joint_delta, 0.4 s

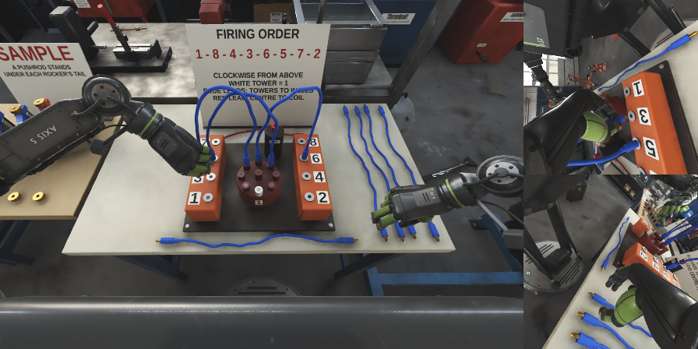R joints 60 92 -86 119 -63 54 99, 279 -321 911, 1 -1 -100, 0 100 -1, 40, tips 15 19 124, 24 74 125, 6 74 125, -10 40 66, -21 39 59. L joints 58 57 -59 112 -68 74 68, 397 136 1003, 40 -42 -82, 82 57 11, 2, tips 23 -37 125, 23 -60 127, 6 -47 126, -10 -44 55, -22 -42 50. Torso joints 473. Base. Head 0 57. Camera 92 -1 1428, 54 0 -84, 0 -100 0

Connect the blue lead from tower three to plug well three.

Rt500500500i500501500m500500500r500500500l500500500 L490506504502503491487498t500452470i495531485m497523483r500501501l500500500 B500500500
